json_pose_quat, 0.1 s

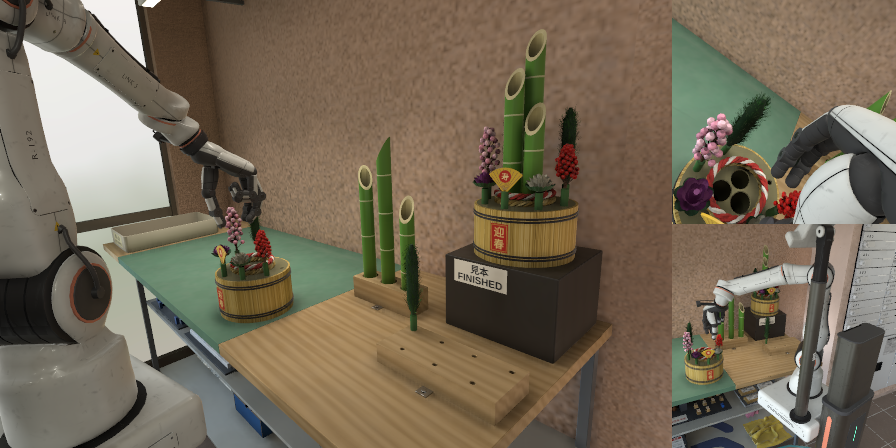R 520 218 264, 1 1 -100, 98 -22 0, 47, tips 22 33 177, 34 100 178, 9 101 178, -14 57 93, -30 55 84. Base. Camera -79 -586 461, 76 61 -23, 61 -79 -7
{"arm": {"position": [0.520, 0.218, 0.264], "rotation": [0.003, -0.780, -0.626, -0.006], "gripper": 0.047, "thumb": [0.022, 0.033, 0.177], "index": [0.034, 0.100, 0.178], "middle": [0.009, 0.101, 0.178], "ring": [-0.014, 0.057, 0.093], "little": [-0.030, 0.055, 0.084]}, "base": [0.000, 0.000, 0.000]}

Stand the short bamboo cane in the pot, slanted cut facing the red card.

{"arm": {"position": [0.547, 0.173, 0.282], "rotation": [0.001, -0.780, -0.626, -0.004], "gripper": 0.054, "thumb": [0.022, 0.029, 0.177], "index": [0.034, 0.104, 0.178], "middle": [0.009, 0.104, 0.178]}}
